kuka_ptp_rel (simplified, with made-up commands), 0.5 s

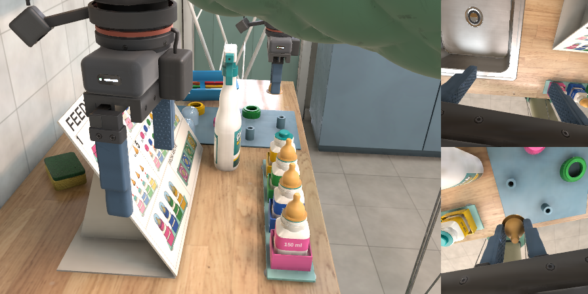R joints 82 46 -102 129 -106 80 -104, 558 -124 1060, 0 0 -100, 14 -99 0, 28. L joints 69 81 -68 115 87 -92 34, 633 526 1208, 0 0 -100, 0 -100 0, 110. Torso joints 885. Base. Camera 492 874 1430, 17 -86 -48, -98 -20 2

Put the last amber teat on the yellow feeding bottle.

R: PTP_REL {A1 -1.25, A2 -12.78, A3 1.01, A4 -1.11, A5 -0.42, A6 2.41, A7 11.52}
R: GRIP(22.9)
L: PTP_REL {A1 0.05, A2 -0.01, A3 0.03, A4 0.18, A5 -0.02, A6 -0.08, A7 0.18}
